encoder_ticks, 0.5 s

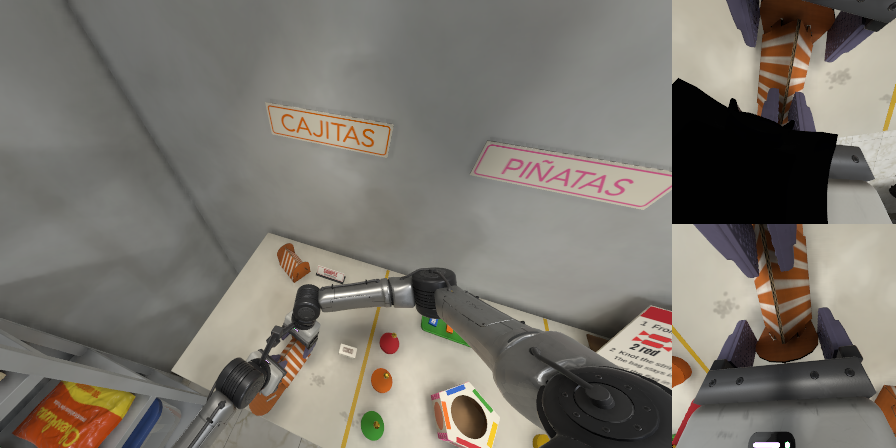R joints 37 30 -69 87 68 -65 -58, 447 -90 73, -10 41 -91, 97 24 0, 76. L joints 42 23 -81 94 48 -58 -7, 428 -14 92, 10 -41 -91, -97 -24 0, 16. Torso joints 496. Base. Camera 219 -50 861, 49 -42 -76, -65 -76 0
2471,2391,1269,3040,2817,1309,1385,76,2523,2308,1132,3120,2594,1388,1973,16,496,0,0,2048

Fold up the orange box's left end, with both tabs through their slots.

2471,2385,1267,3040,2814,1309,1391,72,2523,2308,1132,3121,2592,1388,1974,31,496,0,0,2048
